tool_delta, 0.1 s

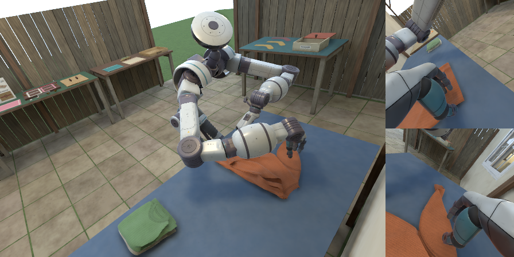R 418 775 814, 0 100 1, 75 -1 66, 41, tips 22 27 153, 30 89 154, 6 89 154. L 194 774 974, 0 100 0, 76 0 65, 41, tips 21 -27 153, 30 -89 155, 6 -89 154. Base. Camera 828, -8 56 83, 99 15 0

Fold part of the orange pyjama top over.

R503502515500500500501t500500500i500501500m500500500 L500504516t500500500i500500500m500500500 B500500500
